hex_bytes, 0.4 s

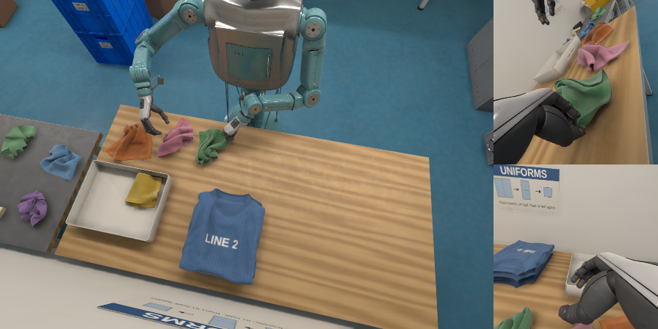R -365 980 560, 50 80 -32, -44 -8 -89, 45, tips 15 17 124, 21 76 125, 4 76 125. L -84 1164 610, -4 100 -3, 80 5 60, 0, tips 16 -43 123, 22 -58 126, 5 -48 122. Base. Camera 1982, -1 93 37, 100 1 0

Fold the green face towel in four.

8077FB8058008A58108928008008008008008008008008007E57C960080C8017A7FFF7F67ED7F57FE80C7F97FC8127F5800800800
